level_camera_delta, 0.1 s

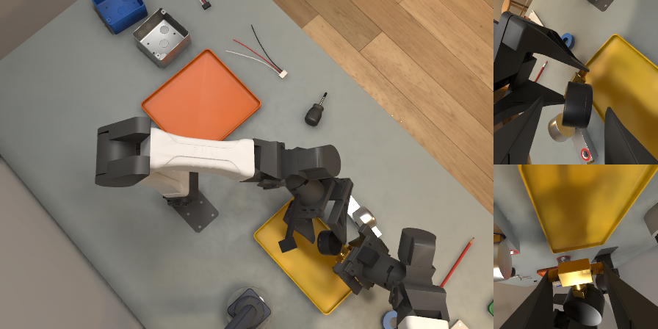R 204 1067 42, -61 68 40, -59 -6 -81, 59. L 160 1024 77, 57 65 -50, -71 69 9, 73. Camera 1970, 0 98 22, 100 0 0

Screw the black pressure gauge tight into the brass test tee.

R500500500500500500490 L500501500501501499457
